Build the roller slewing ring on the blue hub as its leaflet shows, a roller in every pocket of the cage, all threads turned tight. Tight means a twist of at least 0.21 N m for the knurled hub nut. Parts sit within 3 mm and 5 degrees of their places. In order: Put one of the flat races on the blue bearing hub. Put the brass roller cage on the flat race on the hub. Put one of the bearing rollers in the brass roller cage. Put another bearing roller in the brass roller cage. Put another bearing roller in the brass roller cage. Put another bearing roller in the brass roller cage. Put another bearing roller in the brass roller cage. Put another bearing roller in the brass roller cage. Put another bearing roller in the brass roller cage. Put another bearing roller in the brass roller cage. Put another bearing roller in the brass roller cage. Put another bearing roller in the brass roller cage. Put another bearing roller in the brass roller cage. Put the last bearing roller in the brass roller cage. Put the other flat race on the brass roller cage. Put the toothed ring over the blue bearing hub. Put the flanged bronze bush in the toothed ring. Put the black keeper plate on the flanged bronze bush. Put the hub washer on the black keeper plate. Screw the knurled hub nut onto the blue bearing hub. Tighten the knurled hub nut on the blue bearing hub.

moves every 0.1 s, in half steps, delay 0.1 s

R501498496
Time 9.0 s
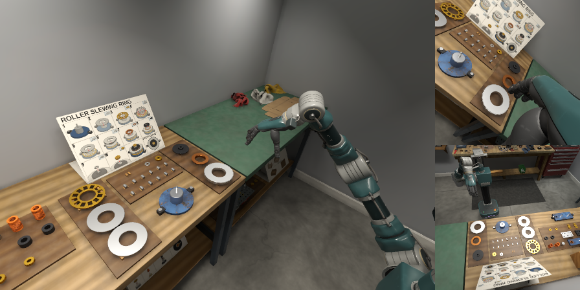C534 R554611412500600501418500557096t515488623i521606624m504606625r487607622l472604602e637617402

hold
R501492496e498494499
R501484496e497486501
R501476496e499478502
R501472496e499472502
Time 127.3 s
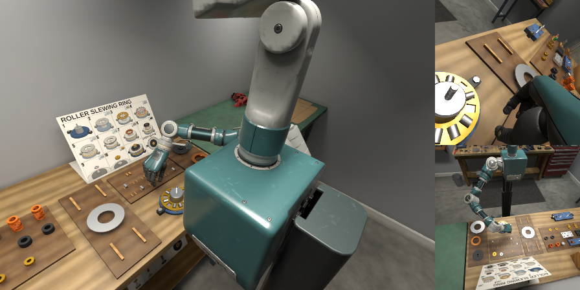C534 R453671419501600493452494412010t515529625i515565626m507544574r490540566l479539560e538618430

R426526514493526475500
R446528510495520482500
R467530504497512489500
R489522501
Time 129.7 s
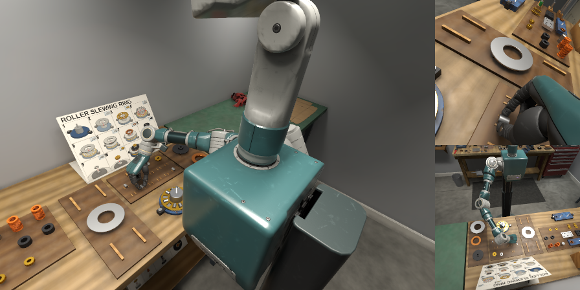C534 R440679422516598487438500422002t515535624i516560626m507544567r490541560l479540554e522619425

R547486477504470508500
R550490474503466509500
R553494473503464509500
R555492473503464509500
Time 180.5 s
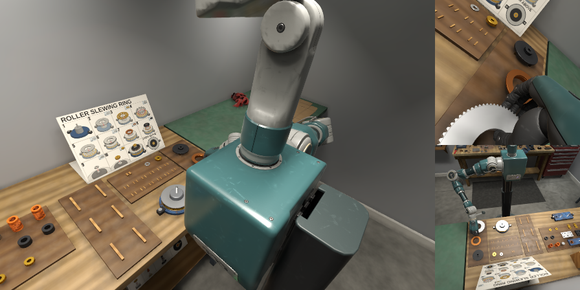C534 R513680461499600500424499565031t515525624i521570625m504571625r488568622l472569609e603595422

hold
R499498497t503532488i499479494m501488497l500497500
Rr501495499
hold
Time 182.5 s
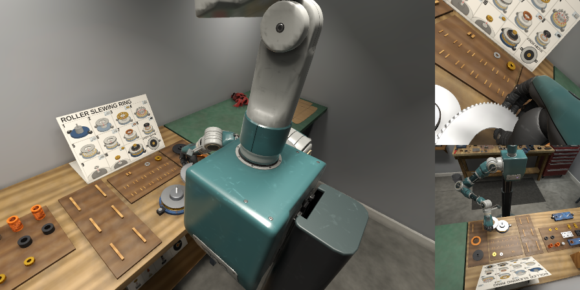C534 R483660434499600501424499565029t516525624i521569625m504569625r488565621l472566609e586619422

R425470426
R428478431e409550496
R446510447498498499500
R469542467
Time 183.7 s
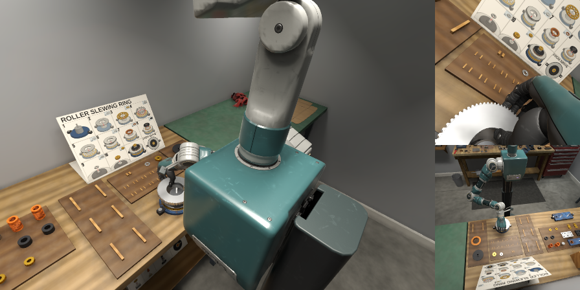C534 R467668419499600500423499564029t515525624i520569625m504569625r487565621l472566609e568634416

R498510506494500487500
R497522503
R498530499
R503528497
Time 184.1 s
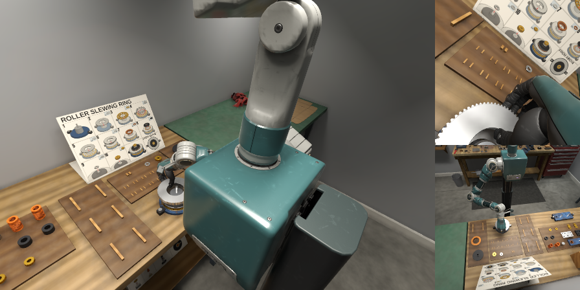C534 R466673420504600497423505564029t515525624i520569625m504569625r487565621l472566609e566635416

R503518497
hold
R500502494499500497500
hold
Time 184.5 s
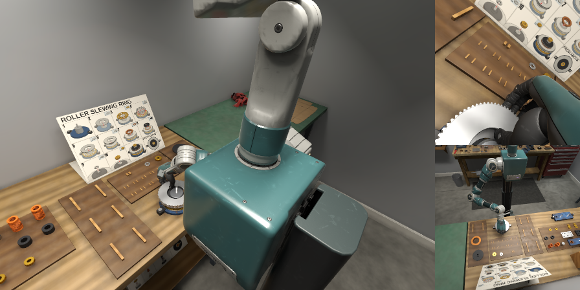C534 R467676420504600497424505564029t515525624i520569625m504569625r487565621l472566609e566635415

hold
R496500499500500500500t500526491i500485496m501493498r501497499
R492500504t500509498i500495499m500498500r500499500
R492498504494500494500t501500500i500501500m500501500r500501500l500501500
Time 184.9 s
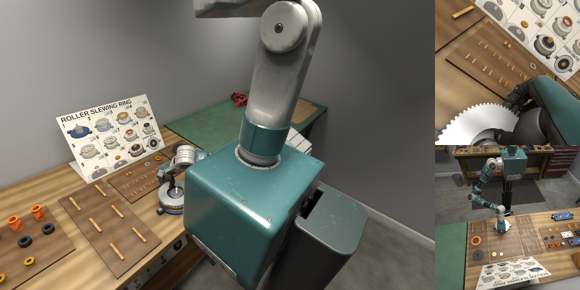C534 R466676420504600497424505564030t515524624i520568625m504569625r487565621l472566609e566635415

R492496506488500486500t500500499i500502500m500502500r500502500l500502500
R492494506483500480500t500500499i500503500m500503500r500503500l500503500
R492490504481500479500t500500499i500504500m500503500r500503500l500503500
R496486494483500480500t500498499i500506500m500506500r500508500l500507500
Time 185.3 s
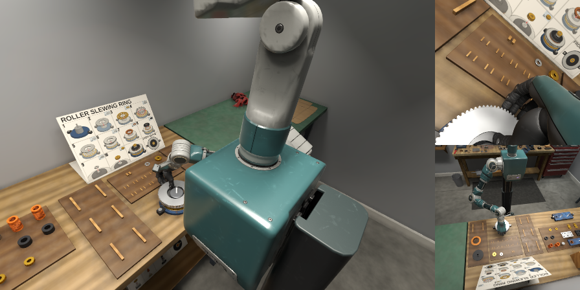C534 R465675421516598486425521563039t514518624i520571625m504572625r487567621l472569609e559635418

R502486488485500482500t501498500r500508500l500509500
R507490485491500489500t501498500i500502500m500502500
R509494490
R509498490t500501500i501499500
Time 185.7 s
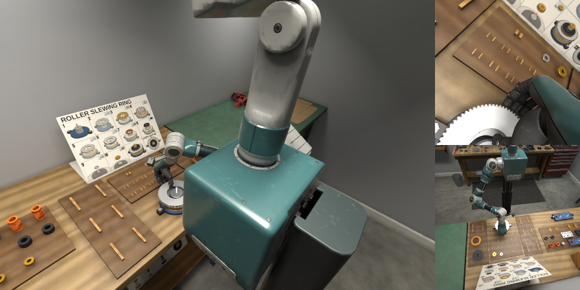C534 R466673419524595480427531561044t515517624i520576625m504576625r487575621l472577609e555634419

R509500492
R507500492t500501501
hold
hold
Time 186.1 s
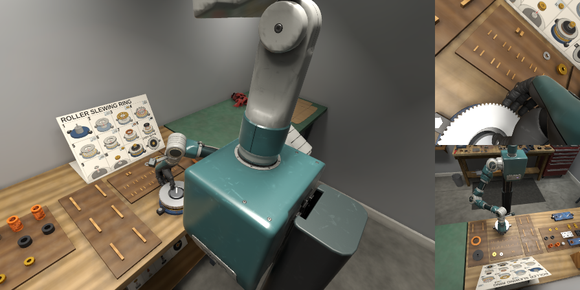C534 R467673418524595480427531561043t515518624i521576625m504576625r487575621l472578609e556634418

hold
R496484501t500497500i500503500m500502500r500504500l500503500
R494470506t500491500i500509500m500509500r500509500l500509500
R504464527503500503500t500486500i500514500m500515500r500514500l501510500
R522470549504500506500t500483500i500517500m500517500r500516500l501512498e534470524
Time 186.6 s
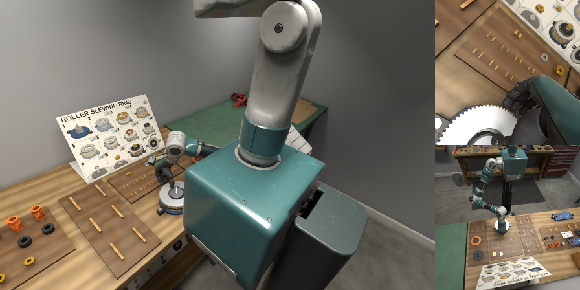C534 R467669419524595480427531561053t515513625i521581625m504581625r487581621l472584610e556632420

R540486572508500509500t500482500i500515501m500517500r500516500l501512496
R550500585509500511500t500483498i500517499m500517500r500518500l500511495
R555510591509500511500l499510496
R554510593511500512500l499507496
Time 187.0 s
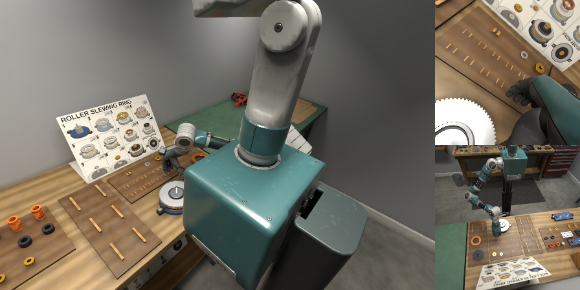C534 R475668435518597485425523562096t515491624i521603625m504603626r487603622l473597606e570625423

R552510592511500512500l499506497
R552510592511500512500t500499500
R554510593511502512500
R555510591511502512500
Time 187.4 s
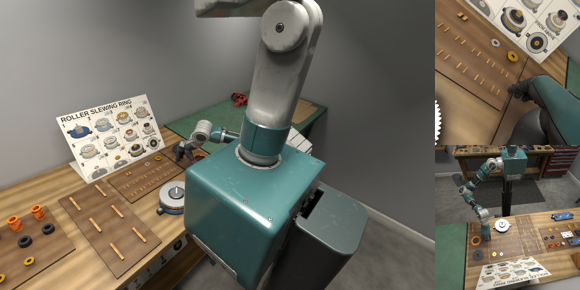C534 R486670456509599492424512564096t515488623i521606624m504606625r487607621l472604602e582618424

R553510590511500512500
R550510587511500512500
R538518565508500509500
R522524536504502506500
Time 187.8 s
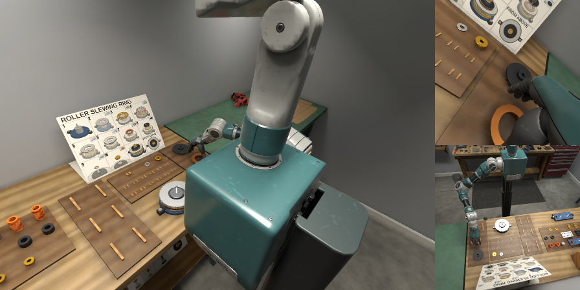C534 R496673475501600499424502564096t515488623i521606624m504606625r487607621l472604602e589613424

R509518511
R502506501502500501500
hold
hold
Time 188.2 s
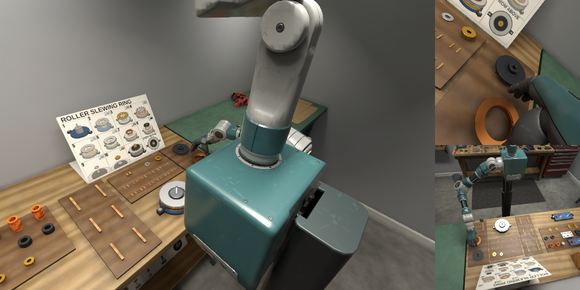C534 R498676478500600500424500565096t515488623i521606624m504606625r487607621l472604602e589613423

R499508496
R499518496502500501500
R499522496
R499518496
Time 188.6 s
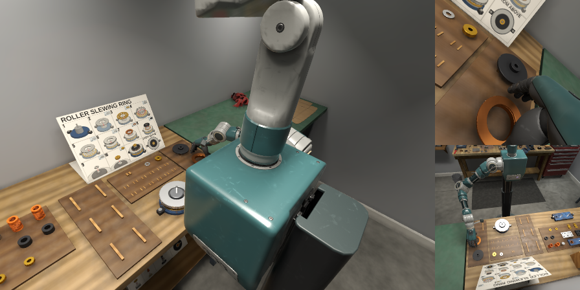C534 R498679478499600501424499565096t515488623i521606624m504606625r487607621l472604602e589615423

R499510496
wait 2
Rt500502501i500497501m500497500r500497500l500498501
Rt500508501i500492501m500492500r500491500l500494503
Rt500511501i500489501m500488500r500488500l500492504
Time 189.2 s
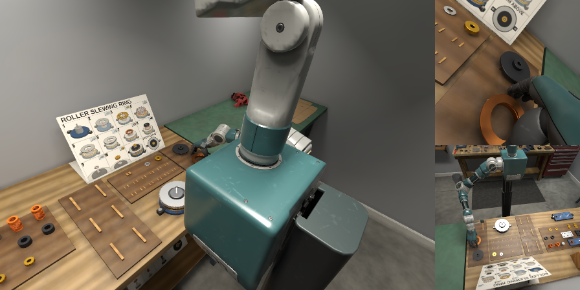C534 R498681478499600501424499565096t515489623i521604625m504605625r487605621l472603603e588616422

Rt500507501i500494500m500490500r500495500
Rt500505500i500501500m500501500r500495500l500496502
Rt500514502i499494501m500498500r500496500l500497501
Rt501529501i499485502m500494500
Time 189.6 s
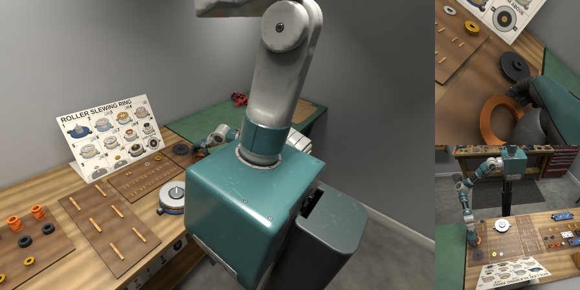C534 R498681478499600501424499565087t515497624i521598625m504598625r487596621l472595607e588616422

Rt501540498i499478501m500488500
Rm501488500
Rt501538497i499478501m501487500r501494500
hold
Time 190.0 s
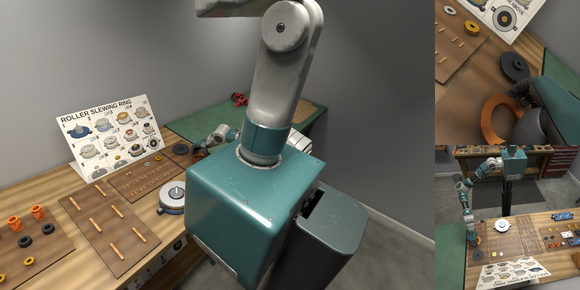C534 R498681478499600501424499565083t515500625i521597625m503599625r487594621l472594607e588616422

hold
Ri499478501r500497501
hold
hold
R501500498r501495500
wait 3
R499486496
R498470493
R493452475r500498500
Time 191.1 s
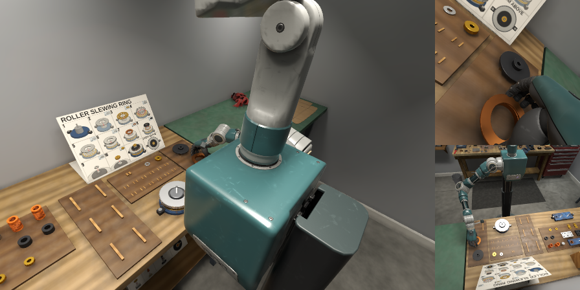C534 R498679478500600501424499565083t516500625i522597625m504599625r488590622l472594607e589615423

R487446450t501537497r500503500
R478452419
R471462400
R468472389r500498500
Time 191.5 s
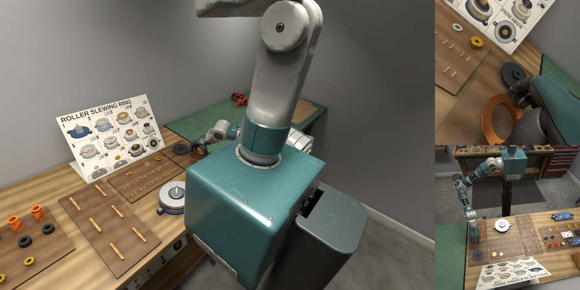C534 R495670466499600501424499565082t515501625i522597625m504599625r488592622l472594607e592613422

R468472389r500496500
R468472389
R470472392r500502500e483526494
R470478392t499484500i500504499m500497500r500498500l501495502
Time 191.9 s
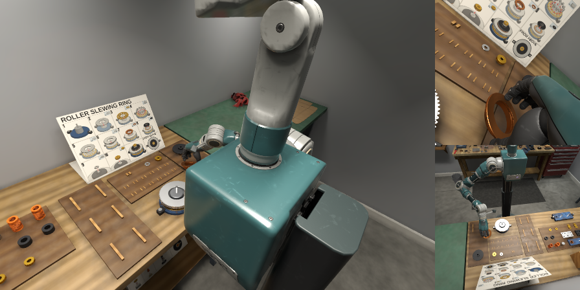C534 R488664444499600501424498565037t516531624i521578627m504587625r488588622l472594607e590618420

R470476392498498499500t499468501i500515499m500505500r500503500l501499501
R474480410t499468501i500516499m500507500r500504500l500502500
R486488451
Rl500502499
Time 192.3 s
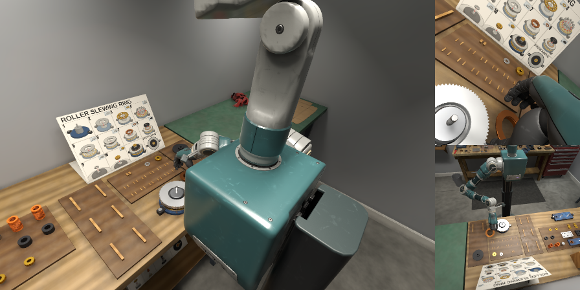C534 R482660425499600501423499564073t515504625i521591626m504591625r488592622l472593608e583626418

hold
R501498498500500500500m500501500
hold
hold
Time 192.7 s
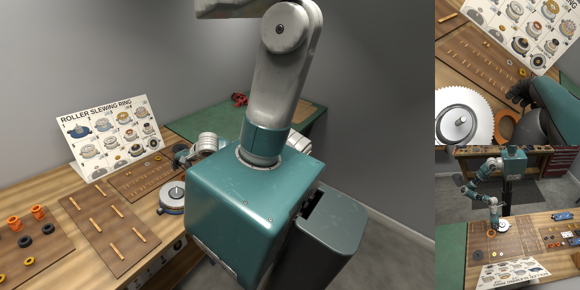C534 R482660425499600501424499564078t515500624i521593625m504593625r488594622l473592608e583626418

R503506505500490500500t500496500i500504500m500504500r500504500l499506497
R504514514500480500500t500491500i500507501m500510500r500509500l500507497
R507522525500470500500t500490499i500510499m500510500
R508526528500464500500r500507500l500507497
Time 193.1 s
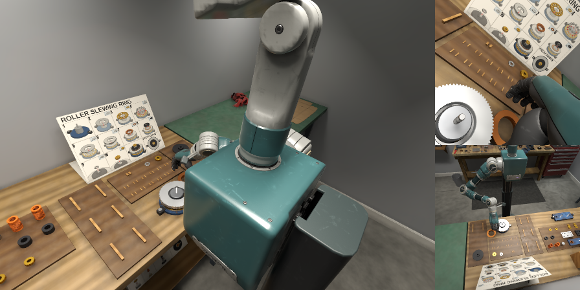C534 R483662426499600501418499557091t515494624i521599626m504600626r488600622l473596606e587621419

R509528530500460500500l499506497
R509528530500460500500m500501500
R507528532500460500500
R507528532499462502500
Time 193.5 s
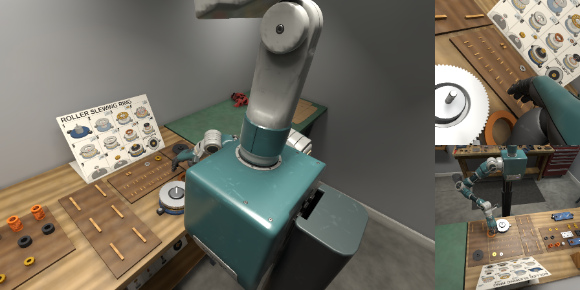C534 R485668433500600500405500531096t515489623i521604625m504604625r488605622l472603603e590613423

R507526532499462502500
R509526530502464501500
R506530521502472501500
R503532511500482500500
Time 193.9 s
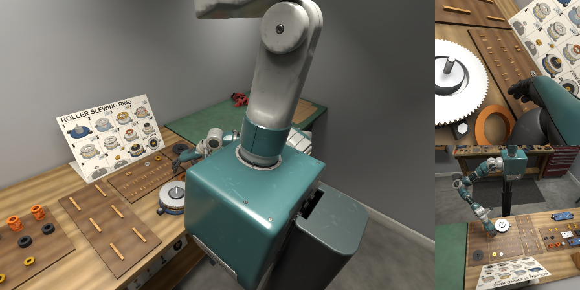C534 R486674440499600500400499506096t515489623i521604625m504604625r488605622l472603603e590610425

R501522503
hold
hold
hold
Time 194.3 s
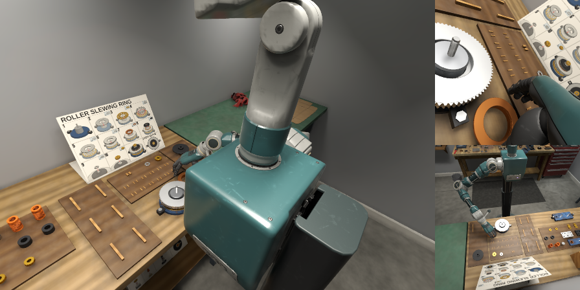C534 R486678442499600500400499500096t515489623i521604625m504604625r488605622l472603603e589611425

R501510496
R501522496
R501526496
R501522496
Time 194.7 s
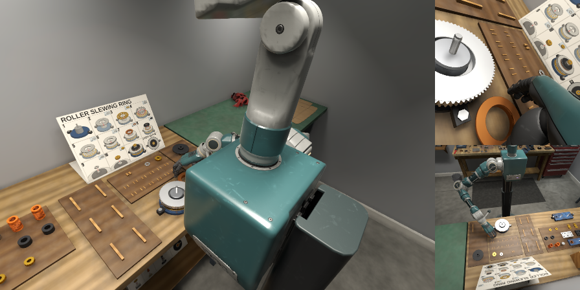C534 R486681441499600500400499500096t515489623i521604625m504604625r488605622l472603603e588613424

R499512496
R499504496
hold
hold
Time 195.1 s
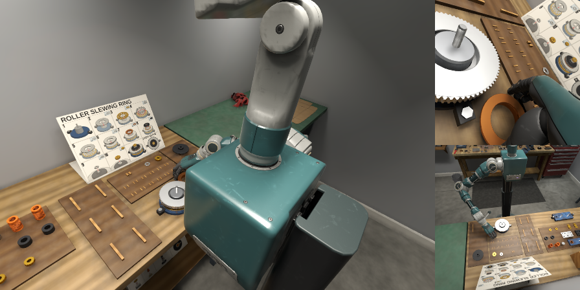C534 R486683441499600500400499500096t515489623i521604625m504604625r488605622l472603603e588614424

Rt500508501i500492501m500495500r500495500l500496502
Rm500489500r500489500l500492504
hold
Rt500504500i500501500m500495500r500496500l500498501
Rt500508502i500497501m500501500r500497500l500498501
Rt501524502i500488501m500496500l500498501
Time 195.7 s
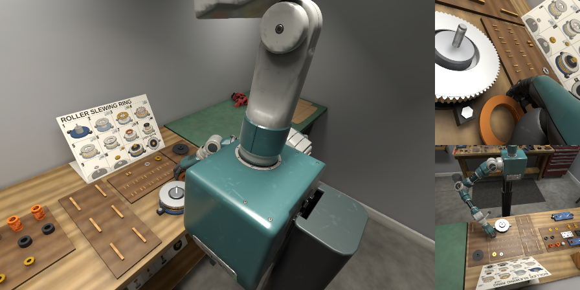C534 R487683441499600500400499500087t515496624i521598626m504597625r488595622l472596606e588614424

Rt501538499i500480501m500491500
Rt501540498i499479501m500488500
Ri499478501r500495500
Rm501487500r500494500
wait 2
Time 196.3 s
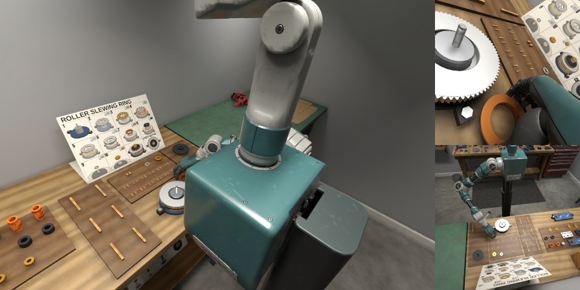C534 R486683441499600500400499500083t515499625i521597625m504598625r487592621l472594607e588614424

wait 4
R501486498
R499468497
R497442495
R497426489499504502500
R494428473500514500500r501497500
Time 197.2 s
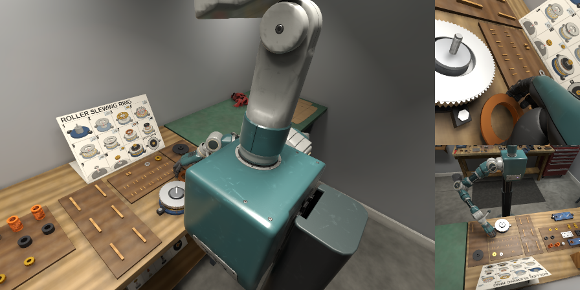C534 R486675441499600500400499501083t515500625i521597625m504598625r487592622l472594607e590609426

R489444456500526500500
R485460443501532498500
R485466436500536500500
R483466436500538500500
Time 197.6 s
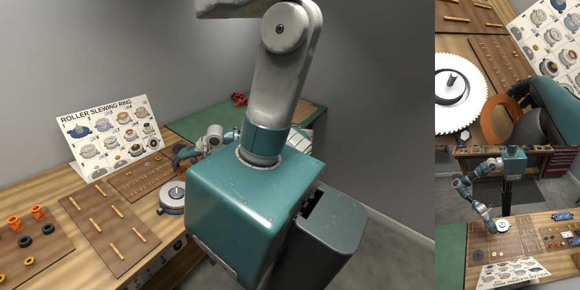C534 R484665432500600500402500519083t516500625i521597625m504598625r488592621l472594607e590610425

R484468438500538500500
R484468438500538500500
R484468438500538500500
R484470438500536500500
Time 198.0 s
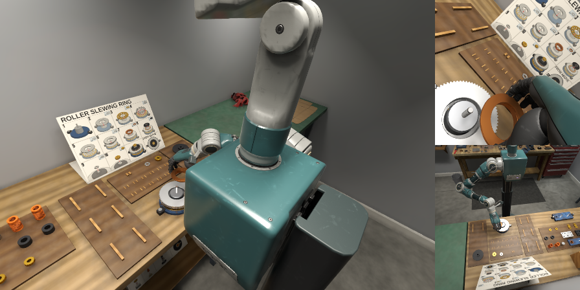C534 R481658420499600500411499545083t516500625i521597625m504598625r488592621l472594607e584621421

R485478443500534500500
R489510456501526498500
R494544473499516497500
R500562487
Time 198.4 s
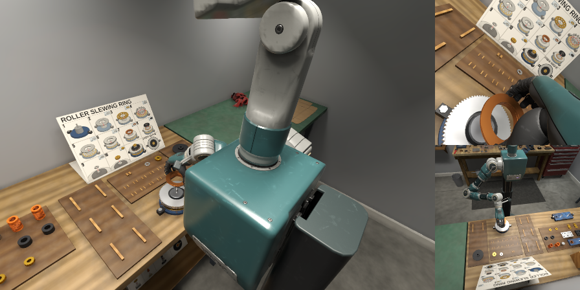C534 R478658410499600500423499563083t516500625i521597625m504598625r488592621l472594607e575632415

R502556494
R501534496
Rt500537498i498477501
hold
